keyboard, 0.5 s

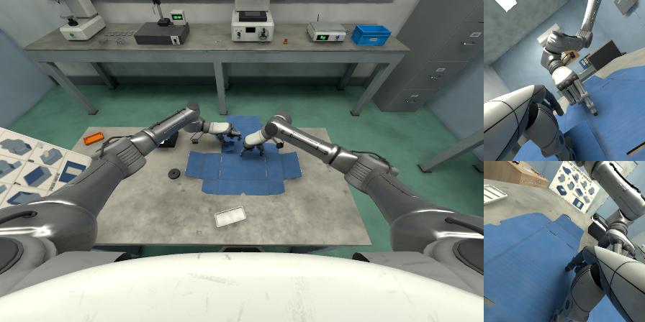R 49 659 482, 0 100 1, -100 0 0, 58, tips 10 1 134, 16 103 136, 7 47 78, -11 43 69. L -38 636 546, 53 85 -1, -85 53 1, 28, tips 15 -20 122, 17 -81 123, 7 -47 80, -11 -43 71. Base. Head 0 56. Camera 677, 0 83 56, 100 0 0

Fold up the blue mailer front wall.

R> z5 middle 0 1 1 L> a48 r33 w1 j1 x1
